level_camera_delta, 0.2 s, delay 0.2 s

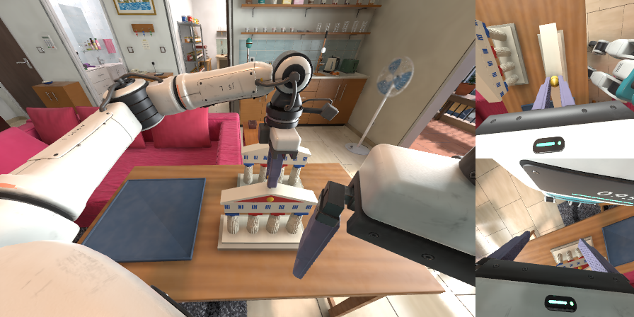R 138 221 41, 0 100 0, -87 0 49, 128. L 91 309 307, 0 100 0, -1 0 -100, 20. Base. Camera 594, 0 61 79, 100 0 0

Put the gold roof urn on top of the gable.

R500500500 L500512500500500500488 B500500500
